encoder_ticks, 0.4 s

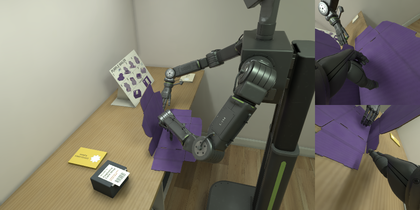R joints 47 38 -61 56 97 -62 -79, 545 -252 825, -2 -7 -100, 18 98 -7, 25, tips 47 87 63, 22 121 81, 4 128 86, -15 121 82, -34 103 71. L joints 25 27 -49 93 58 -60 -38, 438 42 825, 0 0 -100, -23 97 0, 60, tips 12 -3 105, 18 -75 105, 4 -75 105, -10 -76 102, -23 -77 91. Torso joints 815. Base. Camera 145 979 1629, 31 -79 -53, -94 -32 -7
2587,2480,1350,2690,3149,1345,1152,25,47,87,63,22,121,81,4,128,86,-15,121,82,-34,103,71,2327,2356,1489,3107,2705,1368,1611,60,12,-3,105,18,-75,105,4,-75,105,-10,-76,102,-23,-77,91,815,0,0,2048

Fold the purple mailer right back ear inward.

2527,2581,1279,2965,3030,1470,1425,24,47,87,63,22,120,81,4,128,86,-15,121,82,-34,103,72,2315,2346,1486,3073,2701,1401,1593,60,13,-2,105,18,-75,105,4,-75,105,-10,-76,102,-23,-78,91,815,0,0,2048
